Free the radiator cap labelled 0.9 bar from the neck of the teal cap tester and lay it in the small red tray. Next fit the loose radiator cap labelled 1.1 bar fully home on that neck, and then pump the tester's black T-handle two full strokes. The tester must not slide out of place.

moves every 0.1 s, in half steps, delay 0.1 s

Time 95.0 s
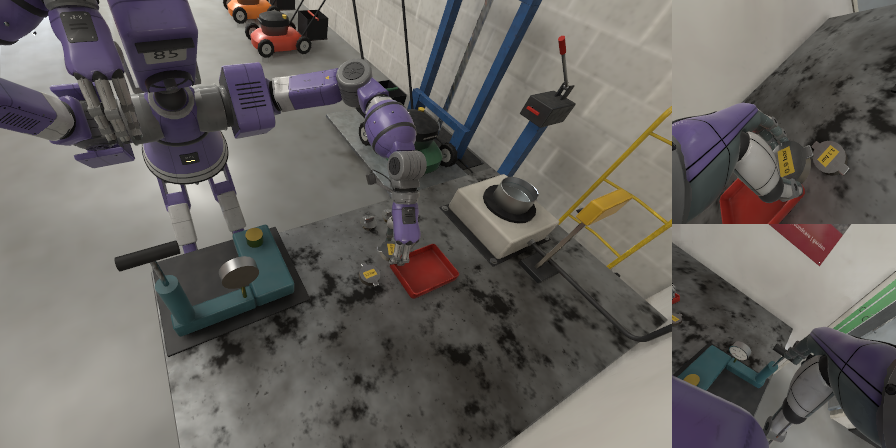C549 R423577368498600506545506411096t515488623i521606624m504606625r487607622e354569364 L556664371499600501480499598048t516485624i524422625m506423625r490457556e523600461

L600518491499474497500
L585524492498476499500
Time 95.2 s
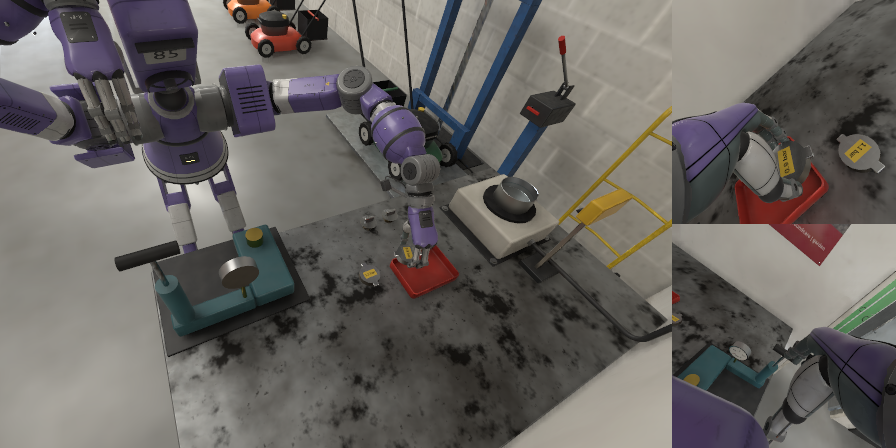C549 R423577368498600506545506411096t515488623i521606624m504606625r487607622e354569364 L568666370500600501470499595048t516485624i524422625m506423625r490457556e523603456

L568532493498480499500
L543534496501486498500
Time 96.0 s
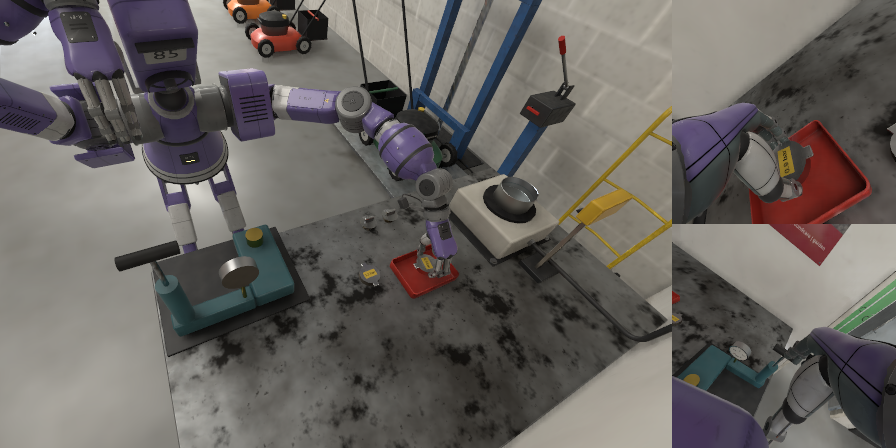C549 R423577368498600506545506411096t515488623i521606624m504606625r487607622e354569364 L580674369500600500458500591048t516485624i524422625m506423625r490457556e523611445

L498538503
L499540502
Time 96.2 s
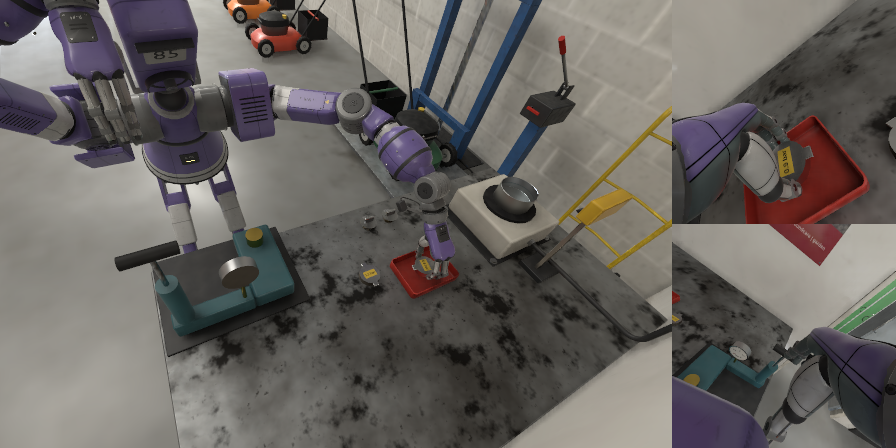C549 R423577368498600506545506411096t515488623i521606624m504606625r487607622e354569364 L580679370500600501458499591048t515485624i525422625m506423625r490457556e524613445

L498532499
L500520500t503464490i497518497m500518495
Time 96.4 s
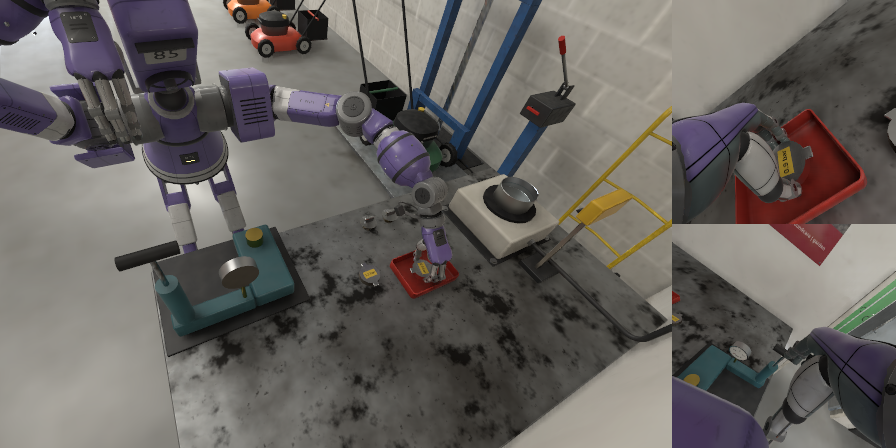C549 R423577368497600506545506411096t515488623i521606624m504606625r487607622e354569364 L580683370500600501458499591048t514485624i525422625m506423625r490457556e524615445

L500510500t501487499i499506500m500506499
L500506500t500501500i500499500m500499500
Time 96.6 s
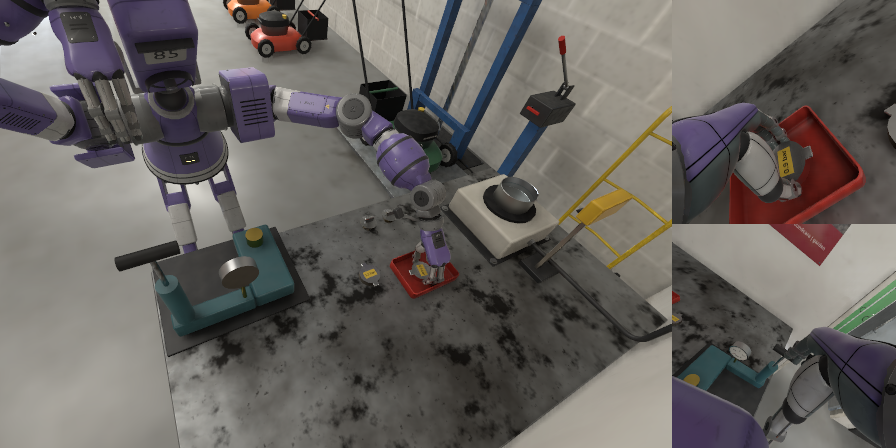C549 R423577368498600506545506411096t515488623i521606624m504606625r487607622e354569364 L580684370500600501458499591048t515486624i524422625m506422625r490457556e524615445

Lt500501500m500499500
Lt500501500i500498500m500498500
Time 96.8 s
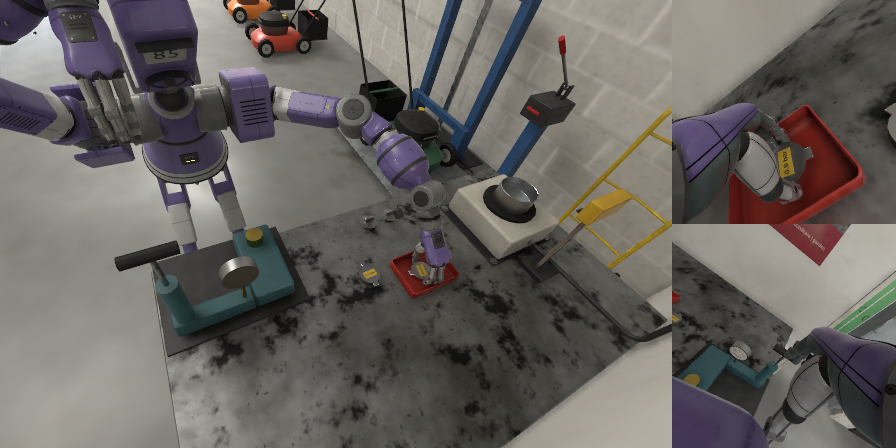C549 R423577368498600506545506411096t515488623i521606624m504606625r487607622e354569364 L580684370500600500458500591052t514488625i525421626m506422625r490457556e524615445

L500502500500500500500t500501500i500497500m500497500
Lt500504499i500494500m500494500r500501502
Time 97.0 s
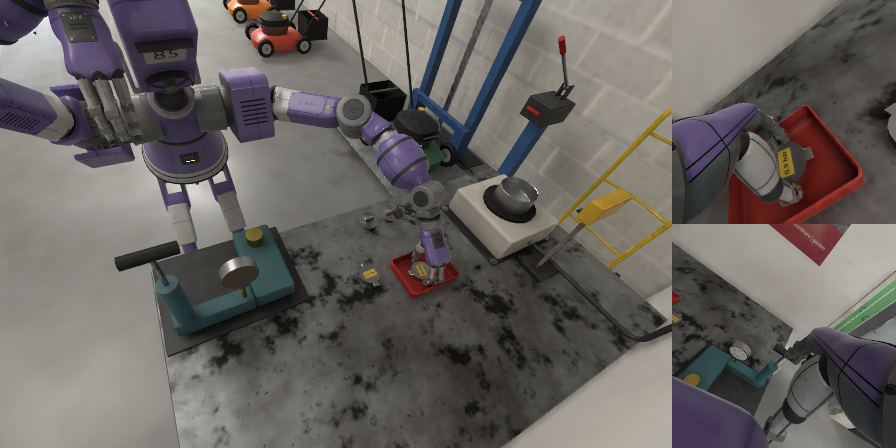C549 R423577368498600506545506411096t515488623i521606624m504606625r487607622e354569364 L580684369500600500458500591054t514490625i525420625m506421625r490457556e524615445

Lt500508499i500488500m500488500r500501505
Lt501505500i499488500m500488500r500503506
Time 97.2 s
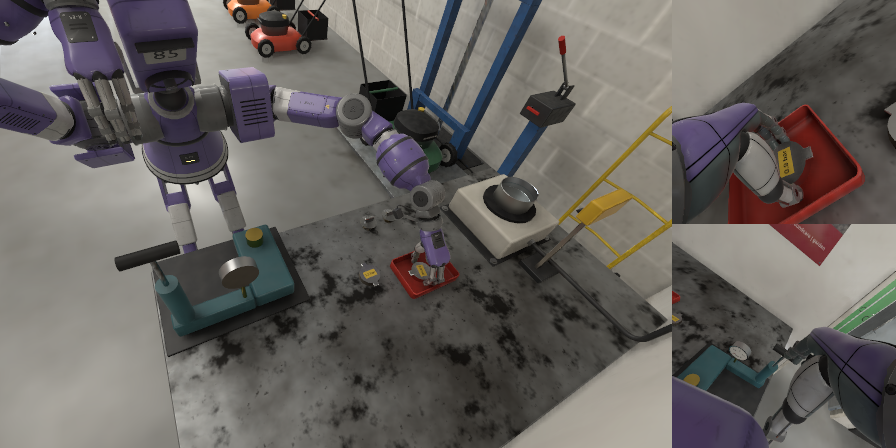C549 R423577368498600506545506411096t515488623i521606624m504606625r487607622e354569364 L580684370500600500458500591062t514493624i525415626m506417625r490458558e524615445

Lt501501500i499491499m501489500r500502507
L500498500i499500500m501490500
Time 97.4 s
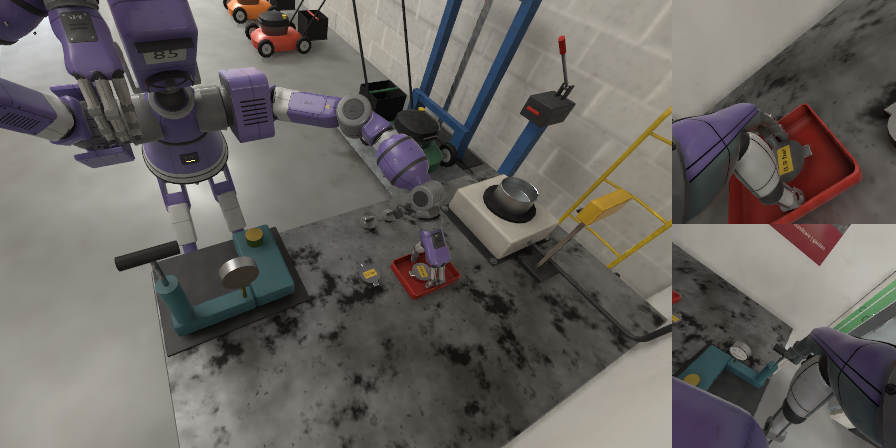C549 R423577368498600506545506411096t515488623i521606624m504606625r487607622e354569364 L580684370500600500458500591068t514493624i524408626m506414625r490459561e524615445

L501484498t501499500i500505500m500499500r500500504
L499468497t500505500i500504500m500498500
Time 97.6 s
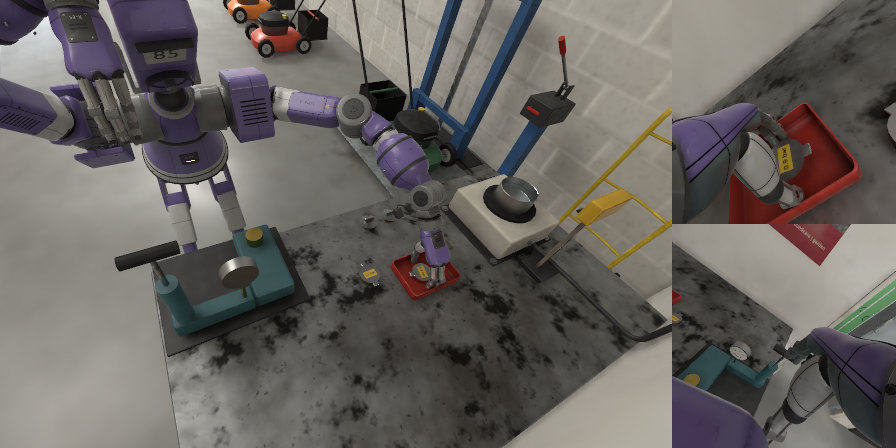C549 R423577368498600506545506411096t515488623i521606624m504606625r487607622e354569364 L580683370500600500458500591068t515491624i524408625m507410625r490460564e524615445

L496452500500506500500m500501500
L488444500500514500500t500503500
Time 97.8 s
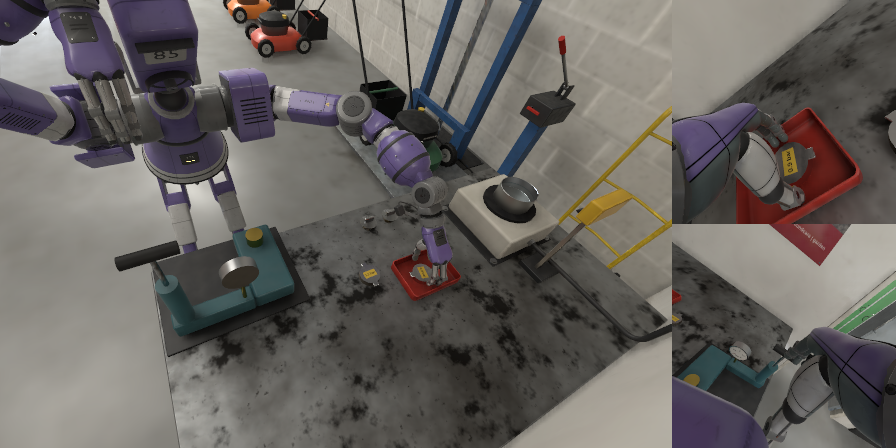C549 R423577368497600506545506411096t515488623i521606624m504606625r487607622e354569364 L580679369500600500458500591068t515494624i524411625m506410625r490460566e524614445

L472454496500524500500m500501500
L457470494500532500500
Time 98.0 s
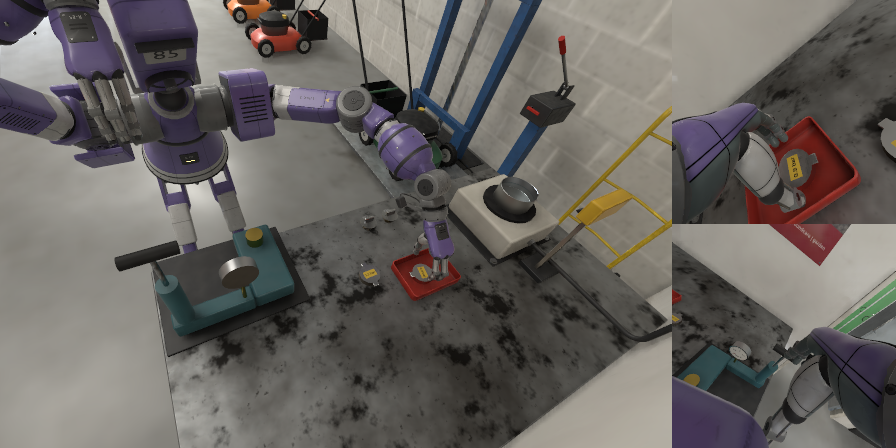C549 R423577368498600506545506411096t515488623i521606624m504606625r487607622e354569364 L578673369500600500464500593070t515496624i524411625m507410625r490460566e524611447

L450486493500536500500
L444494491499538502500
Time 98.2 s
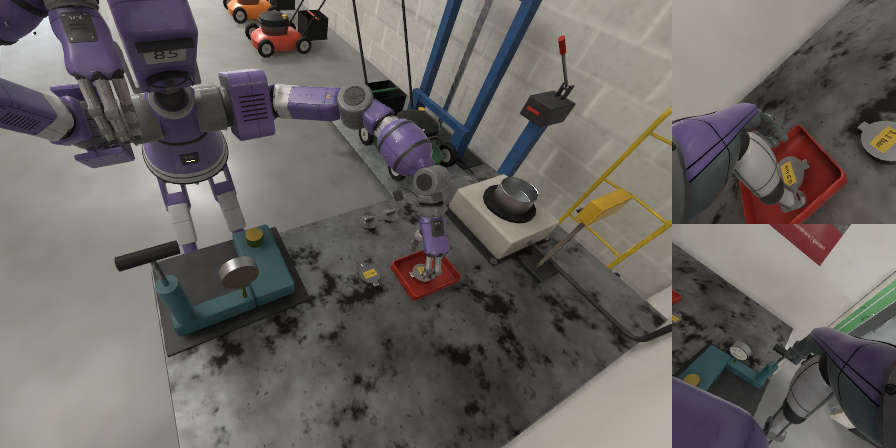C549 R423577368498600506545506411096t515488623i521606624m504606625r487607622e354569364 L572670368501600500480500598070t515496624i524411625m506411625r490460566e524610450

L443502493501538503500e500498507
L441502492502538501500
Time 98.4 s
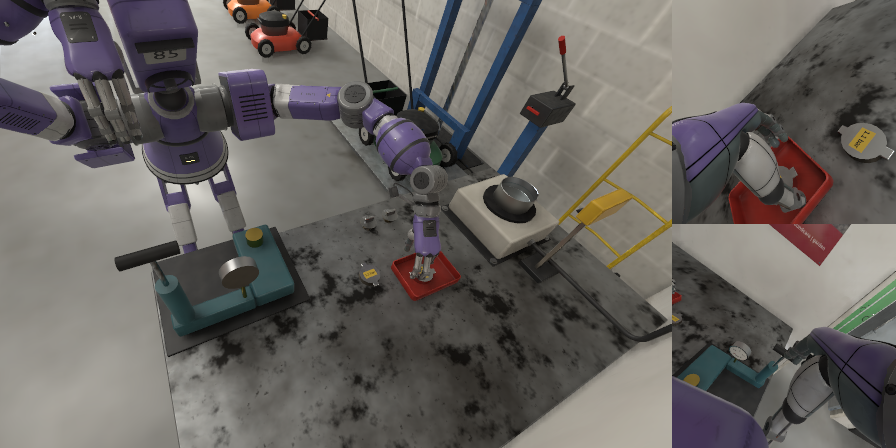C549 R423577368497600506545506411096t515488623i521606624m504606625r487607622e354569364 L567670368500600500491500600070t515496624i524411625m506411625r490460566e524610450

L441502492500538500500
L440502493499538502500
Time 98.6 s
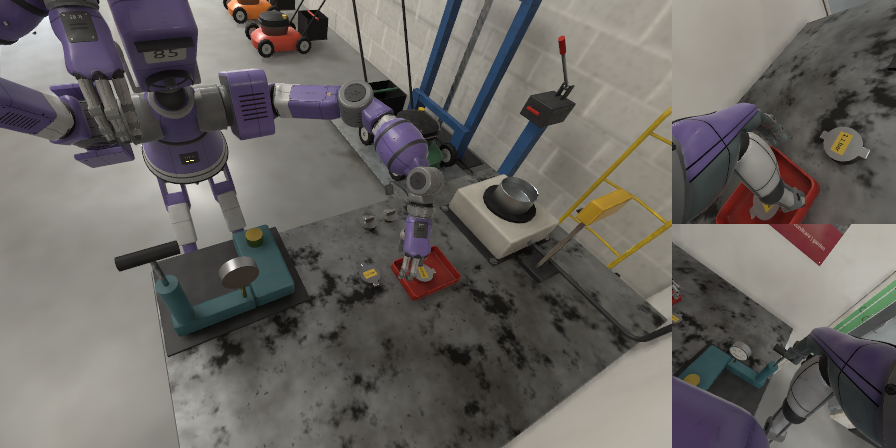C549 R423577368498600506545506411096t515488623i521606624m504606625r487607622e354569364 L560671367501600500505499600070t515496624i524411625m506411625r490460566e524609451

L443502493499536502500
L445504494502536501500
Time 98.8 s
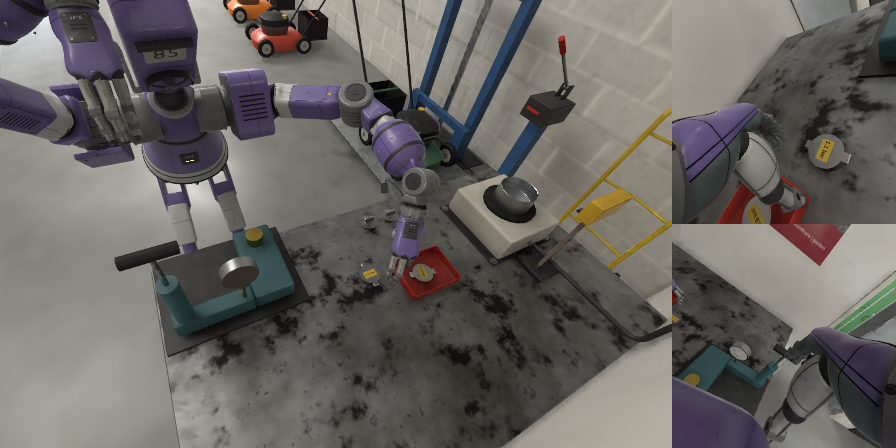C549 R423577368497600506545506411096t515488623i521606624m504606625r487607622e354569364 L553671366500600500522500597070t515496624i524411625m506411625r490460566e525610451

L448512493502536501500
L452520494499536502500
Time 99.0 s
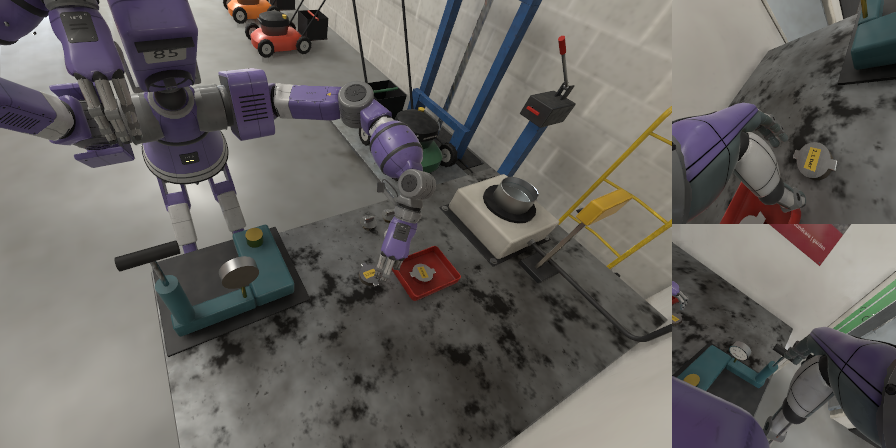C549 R423577368498600506545506411096t515488623i521606624m504606625r487607622e354569364 L548671366501600500532499595070t515496624i524411625m506411625r490460566e524610451

L470528495499528502500
L488528497500518500500
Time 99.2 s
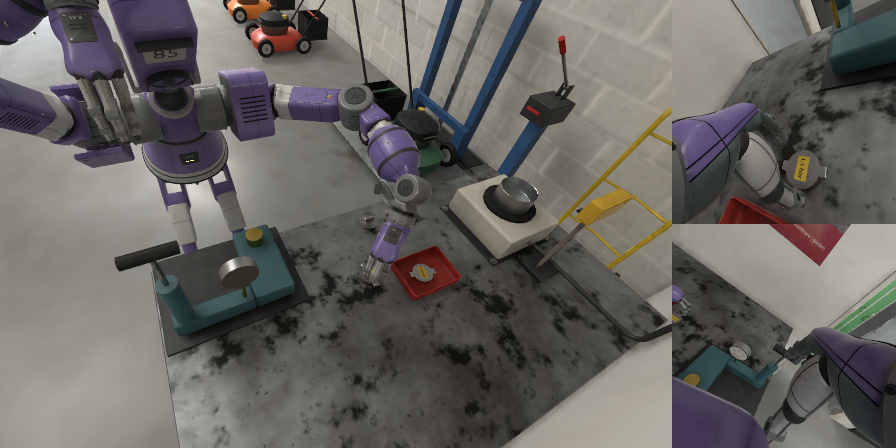C549 R423577368498600506545506411096t515488623i521606624m504606625r487607622e354569364 L543675365500600500546500589070t515496624i524411625m506411625r490460566e524612449

L496518500500510500500
hold
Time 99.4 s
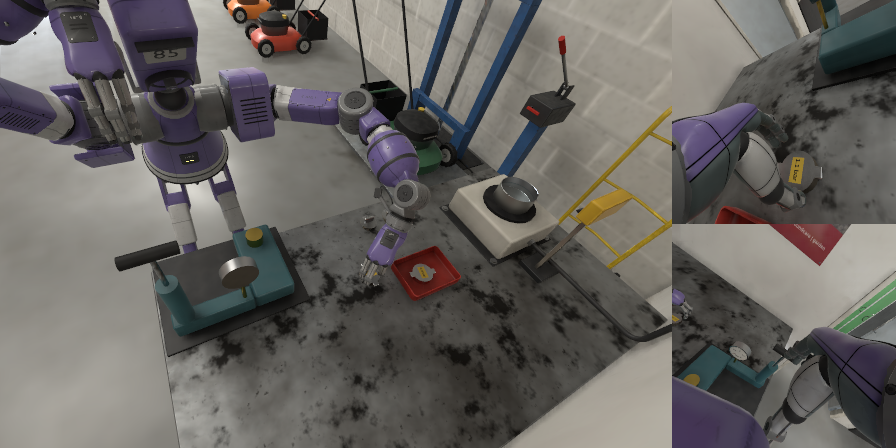C549 R423577368497600506545506411096t515488623i521606624m504606625r487607622e354569364 L542677365500600500550500587070t515496624i524411625m506411625r490460566e524614448

hold
hold
L503510499
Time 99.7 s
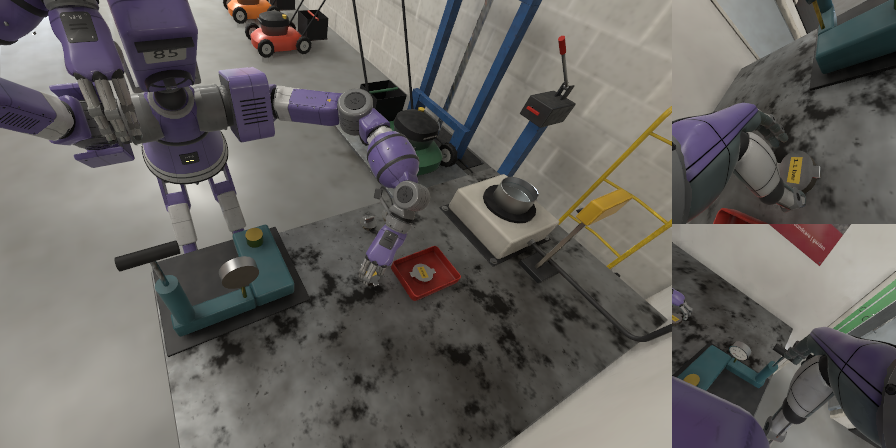C549 R423577368498600506545506411096t515488623i521606624m504606625r487607622e354569364 L542677365500600500550500587070t515496624i524411625m506411625r490460566e524614448

L504520498
L504528498
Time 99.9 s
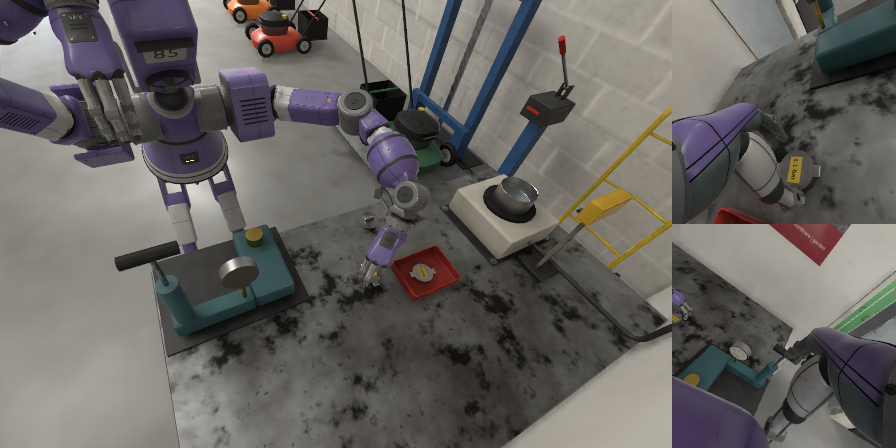C549 R423577368498600506545506411096t515488623i521606624m504606625r487607622e354569364 L543678365500600500550500587070t515496624i524411625m506411625r490460566e524615447

L501530498t500497500i500504500m500503500
L500526500t500491500i500509500m500508500
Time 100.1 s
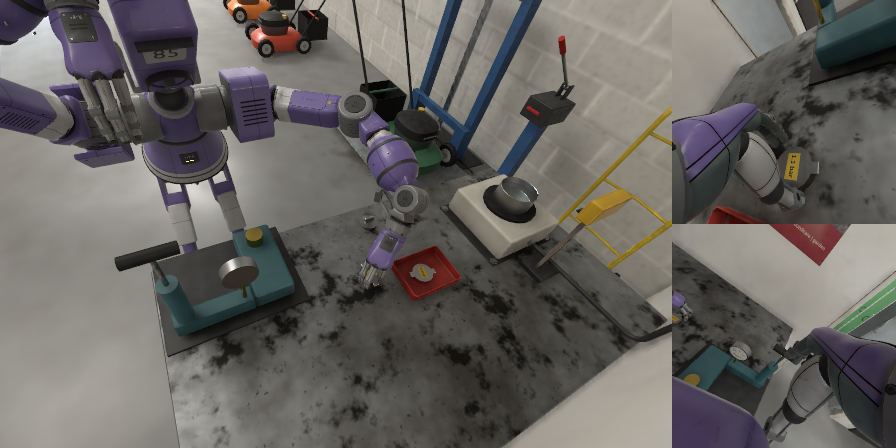C549 R423577368498600506545506411096t515488623i521606624m504606625r487607622e354569364 L543682365500600500550500587070t515496624i524411625m506411625r490460566e524616446

L500520500t500487500i500513500m500512500
L500512500t500488500i500513500m500512500
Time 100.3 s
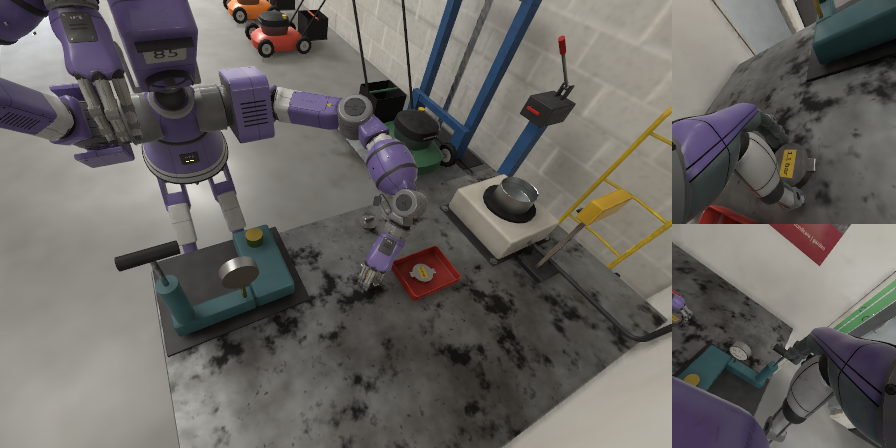C549 R423577368498600506545506411096t515488623i521606624m504606625r487607622e354569364 L543684365500600500550500587059t515491624i524417625m506416625r490460566e524617446

Lt500494500m500512500
Lt500492500i499503500m500502500r500500499
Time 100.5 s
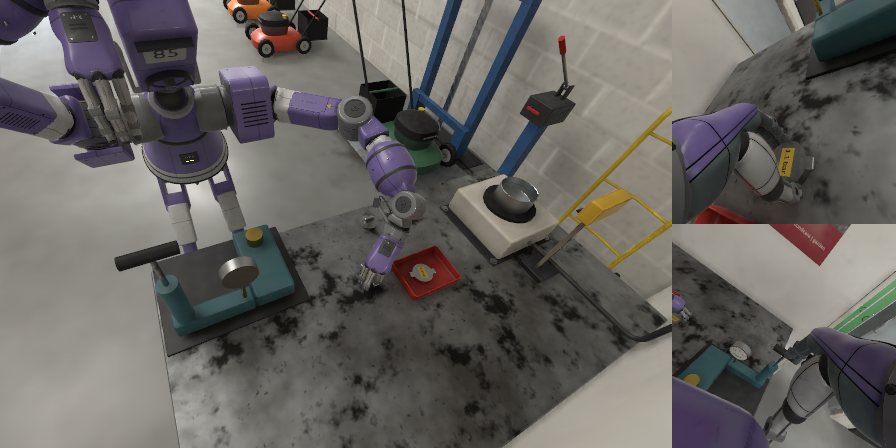C549 R423577368498600506545506411096t515488623i521606624m504606625r487607622e354569364 L543685364500600500550500587052t515488624i524421625m506421625r490460566e524617446

Lt502473495i498511498m500508497r500500497
Lt504456487i498519496m499515494
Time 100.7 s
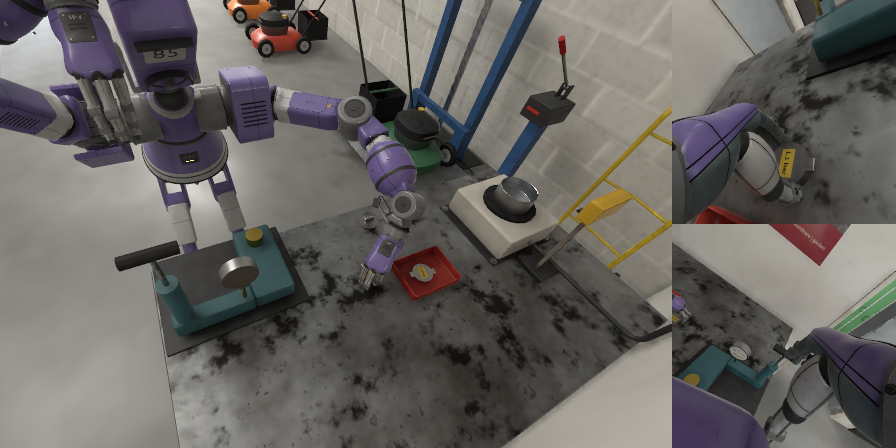C549 R423577368498600506545506411096t515488623i521606624m504606625r487607622e354569364 L543685364500600499550500587051t515489625i524422626m506423626r490460566e524617446

Lt505453484i498522495m499519493r500500497
Lt505453483i498526494m499522493r500500497
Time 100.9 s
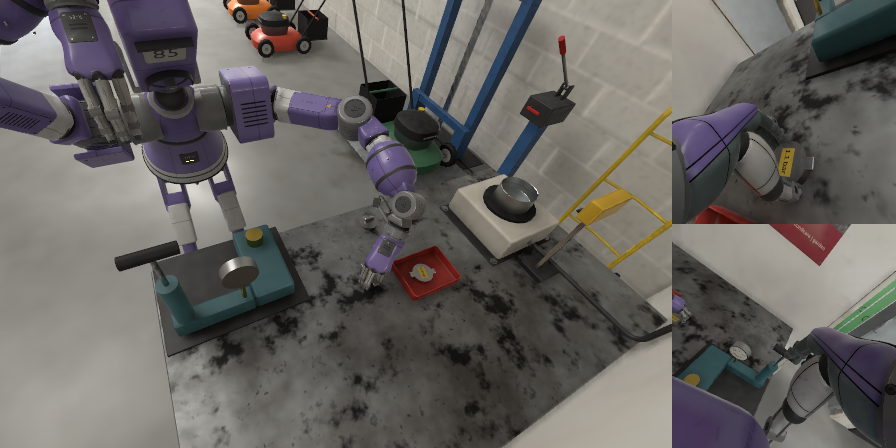C549 R423577368498600506545506411096t515488623i521606624m504606625r487607622e354569364 L543685365500600500550500587049t515486624i524421625m506422625r490460564e524617446

hold
L499500502i498527494r500500497
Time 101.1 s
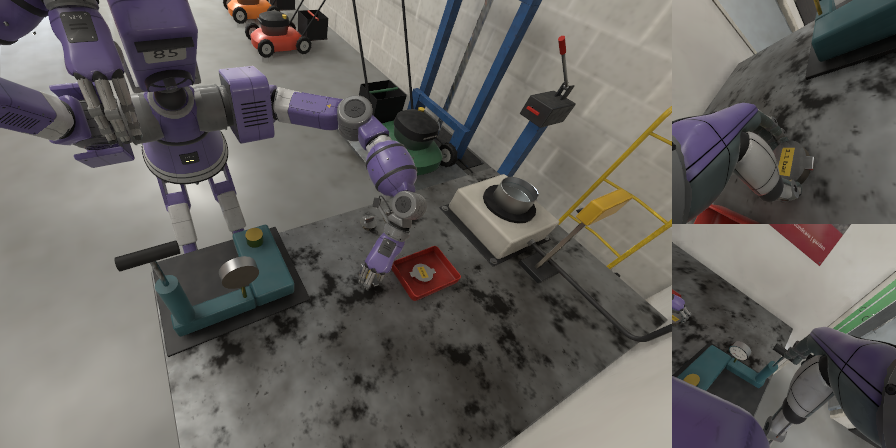C549 R423577368498600506545506411096t515488623i521606624m504606625r487607622e354569364 L543685365500600500550500587048t515485624i524421625m506423625r490460562e524617446

L494488501r500499497
L490470501
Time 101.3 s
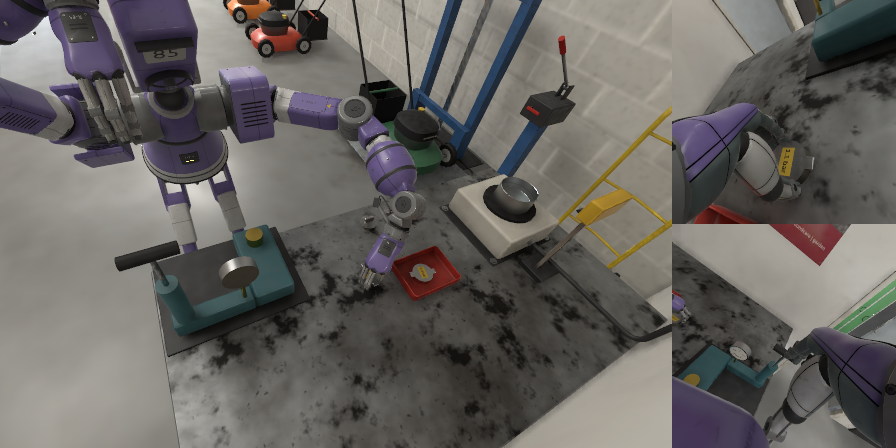C549 R423577368498600506545506411096t515488623i521606624m504606625r487607622e354569364 L543685365500600500550500587048t515485624i524421625m506423625r490460560e525617446

L479444503r500499497
L465426507
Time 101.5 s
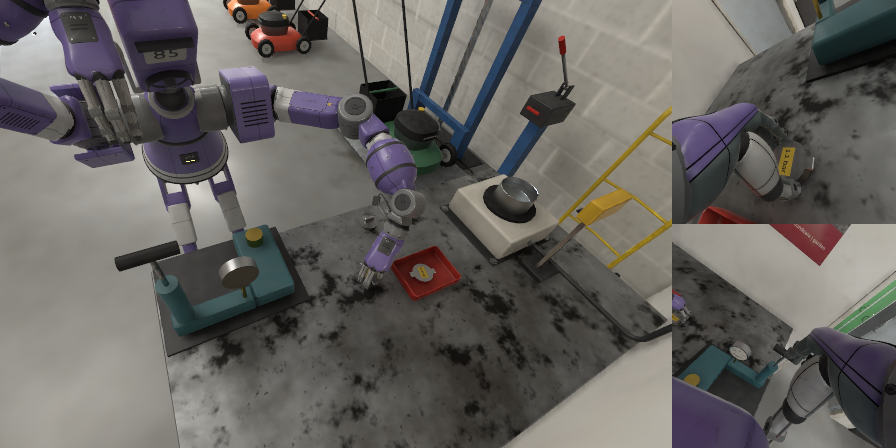C549 R423577368497600506545506411096t515488623i521606624m504606625r487607622e354569364 L542682365500600500550500587048t515485624i525421626m506423625r490459559e525616447

L448418508
L433420510r500499499
